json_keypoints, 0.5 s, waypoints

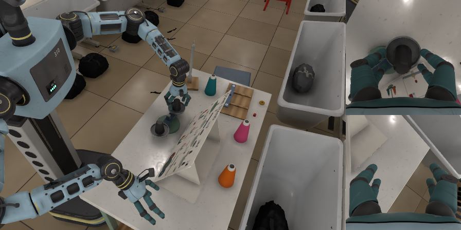R 542 -286 131, 64 -7 -77, 34 -87 36, 106, tips 18 -61 131, 19 61 131, -19 61 131, -19 -61 131. L 531 253 81, 0 0 -100, 85 52 0, 67, tips 18 41 131, 19 -42 131, -19 -42 131, -19 41 131. Base. Camera 637 -593 942, -10 66 -74, 98 18 3
{"right": {"points": [466.0, -278.1, 222.9, 520.8, -231.8, 108.0, 563.7, -341.0, 153.2], "thumb": [18.2, -60.8, 131.0], "index": [18.6, 61.2, 131.1], "middle": [-18.6, 61.3, 131.0], "ring": [-18.6, -61.1, 131.4]}, "left": {"points": [530.7, 252.9, 201.3, 567.6, 275.4, 81.3, 493.9, 230.0, 81.4], "thumb": [18.4, 41.2, 131.3], "index": [18.6, -41.5, 131.0], "middle": [-18.6, -42.1, 130.6], "ring": [-18.6, 40.8, 131.0]}, "base": [0.0, 0.0, 0.000]}

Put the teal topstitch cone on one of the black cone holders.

{"right": {"points": [465.7, -278.2, 223.0, 520.6, -232.0, 108.1, 563.5, -341.1, 153.4], "index": [18.6, 61.4, 131.2], "middle": [-18.6, 61.3, 131.1]}, "left": {"points": [527.5, 251.6, 271.4, 567.0, 281.1, 153.8, 501.2, 225.1, 149.5], "thumb": [18.8, 42.0, 130.6], "index": [18.6, -41.6, 131.2], "middle": [-18.6, -41.0, 130.6], "ring": [-18.6, 41.3, 130.8]}, "base": [0.1, -0.2, 0.000]}
